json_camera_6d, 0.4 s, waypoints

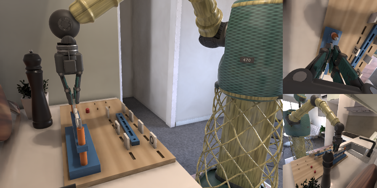R -230 12 651, 0 95 30, 92 -12 37, 7. Base. Camera 381, 0 -95 -30
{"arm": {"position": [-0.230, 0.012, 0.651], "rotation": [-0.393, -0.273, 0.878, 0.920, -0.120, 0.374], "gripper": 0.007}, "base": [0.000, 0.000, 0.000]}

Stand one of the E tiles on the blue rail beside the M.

{"arm": {"position": [-0.229, 0.022, 0.655], "rotation": [-0.393, -0.272, 0.878, 0.919, -0.118, 0.375], "gripper": 0.000}, "base": [0.000, 0.000, 0.000]}
